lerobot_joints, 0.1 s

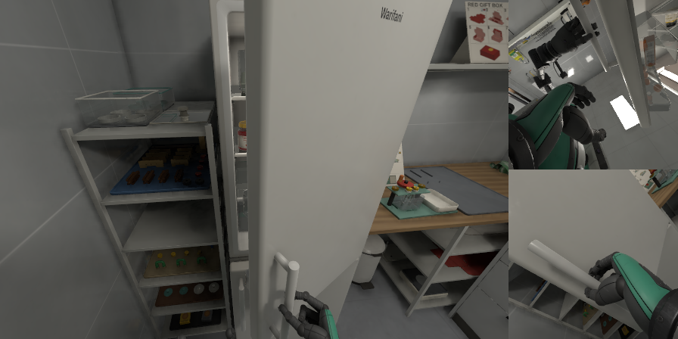R joints -7 51 -53 116 88 42 31, 362 -77 1039, 54 84 -1, 84 -54 0, 15, tips 15 32 125, 24 61 126, 6 63 125, -9 40 66, -21 39 59. L joints -31 11 -10 103 144 -81 67, 248 76 1142, 19 -15 97, -15 97 18, 60, tips 15 -9 125, 21 -84 125, 4 -84 125, -12 -85 122, -26 -83 111. Torso joints 446. Base. Head 0 28. Camera 92 0 1533, 88 0 -47, 0 -100 0
{"right_j1.pos": -7.5, "right_j2.pos": 50.6, "right_j3.pos": -53.2, "right_j4.pos": 115.7, "right_j5.pos": 88.2, "right_j6.pos": 41.5, "right_j7.pos": 30.7, "right_grip.pos": 16, "right_thumb_x.pos": 15.1, "right_thumb_y.pos": 32.0, "right_thumb_z.pos": 124.7, "right_index_x.pos": 23.9, "right_index_y.pos": 60.9, "right_index_z.pos": 125.5, "right_middle_x.pos": 5.8, "right_middle_y.pos": 63.4, "right_middle_z.pos": 124.9, "right_ring_x.pos": -9.5, "right_ring_y.pos": 40.2, "right_ring_z.pos": 65.5, "right_little_x.pos": -21.3, "right_little_y.pos": 38.9, "right_little_z.pos": 59.4, "left_j1.pos": -30.9, "left_j2.pos": 10.5, "left_j3.pos": -10.0, "left_j4.pos": 103.4, "left_j5.pos": 143.8, "left_j6.pos": -81.1, "left_j7.pos": 67.4, "left_grip.pos": 62, "left_thumb_x.pos": 15.2, "left_thumb_y.pos": -9.3, "left_thumb_z.pos": 124.5, "left_index_x.pos": 21.0, "left_index_y.pos": -84.4, "left_index_z.pos": 125.3, "left_middle_x.pos": 4.1, "left_middle_y.pos": -84.1, "left_middle_z.pos": 124.9, "left_ring_x.pos": -12.4, "left_ring_y.pos": -85.1, "left_ring_z.pos": 121.6, "left_little_x.pos": -26.4, "left_little_y.pos": -83.4, "left_little_z.pos": 110.7, "t1.pos": 445.7, "forward.pos": 0.0, "left.pos": 0.0, "turn_left.pos": 0.0, "pan.pos": -0.1, "tilt.pos": 28.0}

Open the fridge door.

{"right_j1.pos": -11.6, "right_j2.pos": 60.4, "right_j3.pos": -54.5, "right_j4.pos": 118.6, "right_j5.pos": 82.9, "right_j6.pos": 47.9, "right_j7.pos": 39.7, "right_grip.pos": 0, "right_thumb_x.pos": 16.6, "right_thumb_y.pos": 49.6, "right_thumb_z.pos": 118.7, "right_index_x.pos": 22.0, "right_index_y.pos": 52.1, "right_index_z.pos": 122.4, "right_middle_x.pos": 5.8, "right_middle_y.pos": 57.0, "right_middle_z.pos": 122.0, "right_ring_x.pos": -9.5, "right_ring_y.pos": 40.2, "right_ring_z.pos": 62.5, "right_little_x.pos": -20.3, "right_little_y.pos": 38.9, "right_little_z.pos": 56.4, "left_j1.pos": -30.8, "left_j2.pos": 10.4, "left_j3.pos": -10.1, "left_j4.pos": 103.4, "left_j5.pos": 143.7, "left_j6.pos": -81.0, "left_j7.pos": 67.4, "left_grip.pos": 63, "left_thumb_x.pos": 15.3, "left_thumb_y.pos": -9.1, "left_thumb_z.pos": 124.5, "left_index_x.pos": 20.9, "left_index_y.pos": -84.9, "left_index_z.pos": 125.6, "left_middle_x.pos": 4.1, "left_middle_y.pos": -84.0, "left_middle_z.pos": 124.8, "left_ring_x.pos": -12.4, "left_ring_y.pos": -84.7, "left_ring_z.pos": 121.6, "left_little_x.pos": -27.2, "left_little_y.pos": -86.9, "left_little_z.pos": 109.3, "t1.pos": 445.9, "forward.pos": 0.1, "left.pos": 0.0, "turn_left.pos": 0.0, "pan.pos": -0.1, "tilt.pos": 28.0}
